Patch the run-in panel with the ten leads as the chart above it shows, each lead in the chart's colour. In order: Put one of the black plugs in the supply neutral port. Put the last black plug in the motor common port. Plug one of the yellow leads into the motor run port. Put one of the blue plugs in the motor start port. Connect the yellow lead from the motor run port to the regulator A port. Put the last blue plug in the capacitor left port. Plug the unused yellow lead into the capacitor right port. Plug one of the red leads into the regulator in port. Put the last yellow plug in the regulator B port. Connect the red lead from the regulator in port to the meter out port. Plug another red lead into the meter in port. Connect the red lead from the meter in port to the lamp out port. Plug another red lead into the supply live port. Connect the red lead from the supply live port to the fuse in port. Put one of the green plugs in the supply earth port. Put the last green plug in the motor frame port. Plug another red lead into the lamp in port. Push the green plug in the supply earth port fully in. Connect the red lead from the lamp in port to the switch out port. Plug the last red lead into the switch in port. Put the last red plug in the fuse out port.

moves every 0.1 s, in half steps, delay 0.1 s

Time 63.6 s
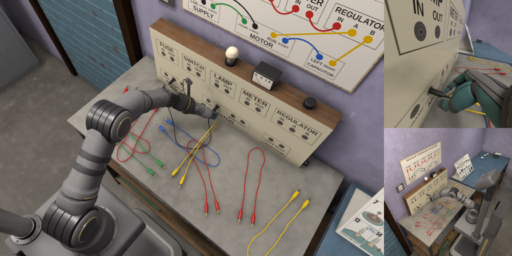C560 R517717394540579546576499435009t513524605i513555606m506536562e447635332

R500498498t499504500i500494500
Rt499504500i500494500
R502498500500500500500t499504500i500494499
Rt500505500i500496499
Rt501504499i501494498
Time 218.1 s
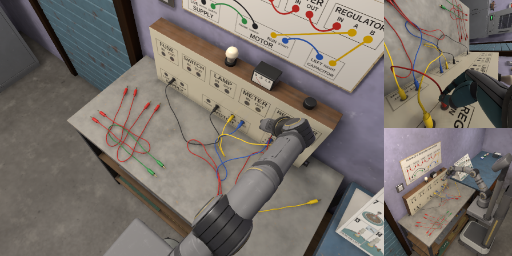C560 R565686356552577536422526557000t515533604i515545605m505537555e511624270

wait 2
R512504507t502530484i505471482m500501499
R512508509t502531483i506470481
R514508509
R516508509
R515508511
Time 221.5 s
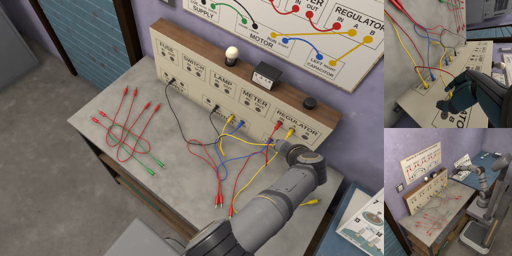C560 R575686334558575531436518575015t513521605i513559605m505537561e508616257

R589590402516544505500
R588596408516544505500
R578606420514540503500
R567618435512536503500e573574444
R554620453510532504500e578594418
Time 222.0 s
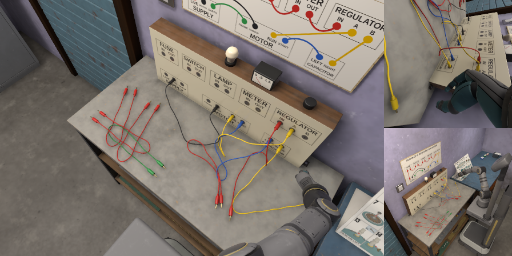C560 R593705314563574522461506592015t513520605i513559605m505537562e519623249

R539606470508524504500e572604411
R527580485506516502500e552592423
R516544493e530560455
R508520500e513530479
Re504510492
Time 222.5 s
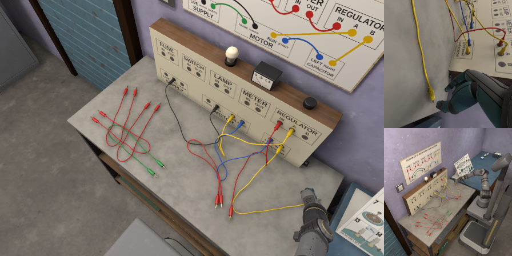C560 R601725308565575515476500597015t513520605i513559605m505537562e532641235

hold
hold
R502510502
R506520504
R508532504
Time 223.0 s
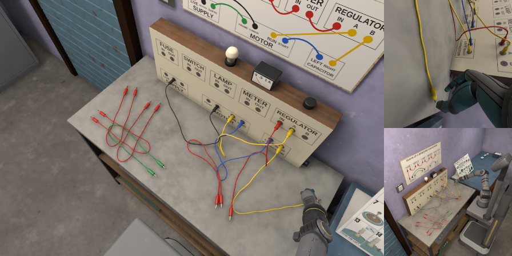C560 R601726308565575515477500597015t513520605i513559605m505537562e532642234

R506536504
R504532502
R502526500
hold
hold
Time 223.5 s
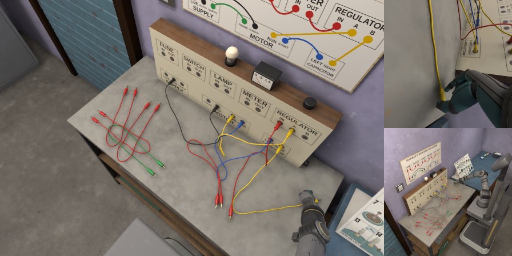C560 R603732308565575516476500597015t513520605i513559605m505537562e535648234

hold
hold
Rt500506500i500494500
Re501510488
R502504502t501506500
R502504500500500500500t501506500i501492500
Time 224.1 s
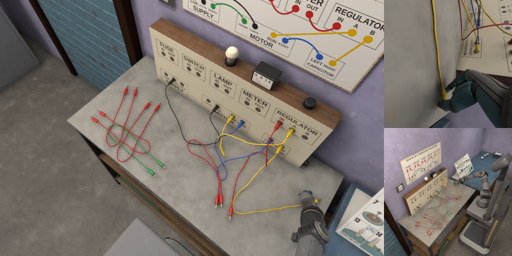C560 R602732309565574516476500597009t512525605i512557606m505537562e535649233

Rt501506500
Ri501492499
Rt500506500i501490499
Ri501490499
Rt501505498i502492497
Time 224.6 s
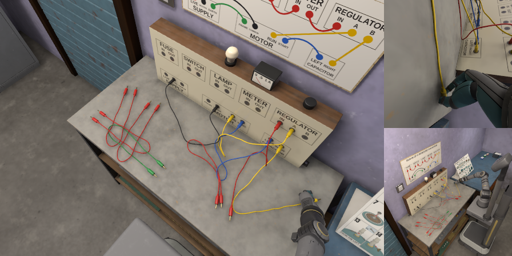C560 R602732309565574516476500597002t512530605i513553607m505537562e535650232

Rt501509496i502488495m500500498
Rt502514494i503484493m500500497
Rt502513495
Rm500500497
Rm500500497
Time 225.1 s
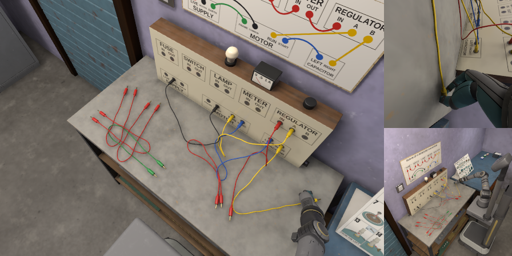C560 R603732309565574516476500597000t513532604i513552606m505537560e535650232

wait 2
Rm500500497
hold
R500496498
R496478498m500500498
R486446501500494500500e484454497
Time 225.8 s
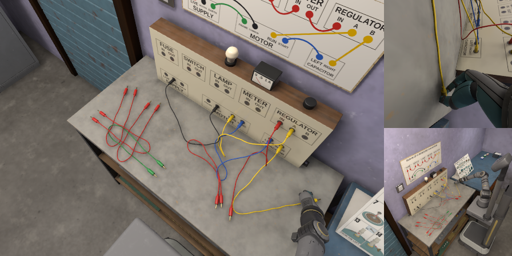C560 R603732309565574516476500597000t513532604i513552606m506537555e535650232

R472406507500484502500t501508497i502488496m500501498e470426501
R459380516498472502500t500505499i501492498m500501499e458408508
R445372525496462504500t500507498i501491498m500500501e453406520
R434376535494454506500t501509497
R422384546494450508500t501511497i502489497m500500501
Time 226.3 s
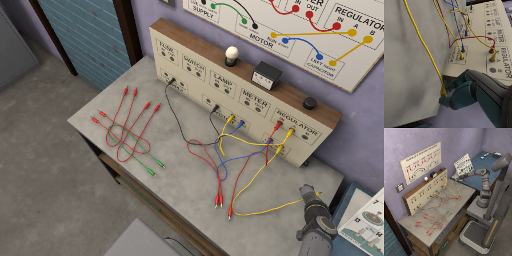C560 R597715311562575523465500594002t512530605i513551606m506538553e529637233

R417390556494448508500t501512496i502488496m500500499
R417396566496448508500t501512496i502486495
R432406581496450506500t501513495i502485494
R455420600496452506500t502514495
R485442603496460506500t502511496i502488496
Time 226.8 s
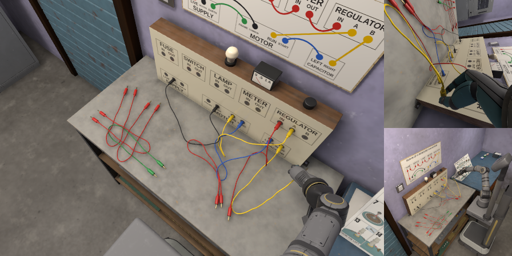C560 R581694322548578540435501576001t512530605i513550606m506537553e522625240

R510468592498472504500t502510497i502490497
R519488563t501512496i502488496
R516498535500494500500t501514495i502487495
Ri502486495
Rt501510497i501490497
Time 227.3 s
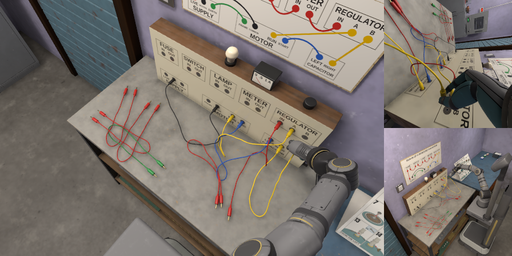C560 R580687339537580546422500563001t513530605i513550606m506537553e526633253

Rt501506498i501493498
Rt501507498m500500501
Rm500500502
hold
R502500500t501509497i501491497
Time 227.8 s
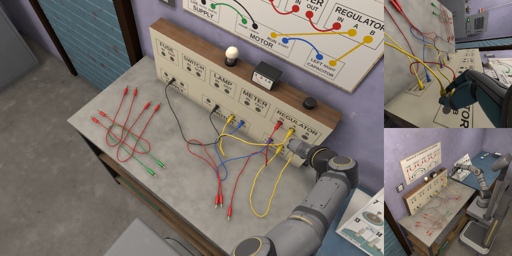C560 R580686339537580547422500562002t513530605i513551606m506537554e527633253

R506498506t502511497i502489497
R512498509500498500500m500500499
R515498513m500500498
R515500515
R511500512
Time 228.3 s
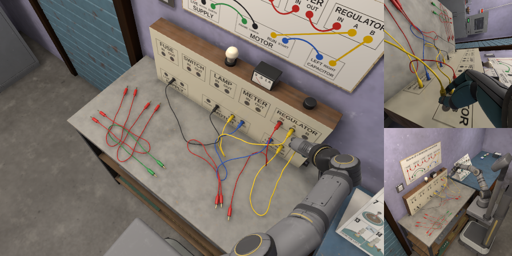C560 R582686341537580547421500562001t513530605i513551606m506537554e527635255

R506500510i501489496
R504500506
R504502504
R504502504
R504500504
